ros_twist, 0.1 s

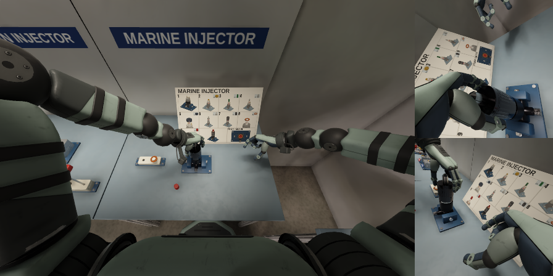R 425 -181 158, -29 49 -82, 86 51 0, 36, tips 12 6 104, 13 72 106, 5 37 62, -8 34 55. L 440 54 150, -1 1 -100, -67 75 1, 63, tips 12 -2 105, 20 -77 105, 5 -77 106, -8 -34 55. Base. Head 0 54. Camera 127 0 676, 58 0 -82, 0 -100 0

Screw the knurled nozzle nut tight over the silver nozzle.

right_twist: {linear: {x: 0.000, y: 0.000, z: 0.000}, angular: {x: 0.00, y: 0.00, z: 0.00}}
right_gripper: {position: 0.036}
right_thumb: {thumb_x: 0.000, thumb_y: 0.000, thumb_z: 0.000}
right_index: {index_x: 0.000, index_y: 0.000, index_z: 0.000}
right_middle: {middle_x: 0.000, middle_y: 0.000, middle_z: 0.000}
right_ring: {ring_x: 0.000, ring_y: 0.000, ring_z: 0.000}
left_twist: {linear: {x: 0.000, y: 0.000, z: 0.000}, angular: {x: 0.01, y: -0.02, z: 1.73}}
left_gripper: {position: 0.063}
left_thumb: {thumb_x: 0.000, thumb_y: 0.000, thumb_z: 0.000}
left_index: {index_x: 0.000, index_y: 0.000, index_z: 0.000}
left_middle: {middle_x: 0.000, middle_y: 0.000, middle_z: 0.000}
left_ring: {ring_x: 0.000, ring_y: 0.000, ring_z: 0.000}
cmd_vel: {linear: {x: 0.000, y: 0.000}, angular: {z: 0.00}}
head: {pan: 0.00, tilt: 0.00}
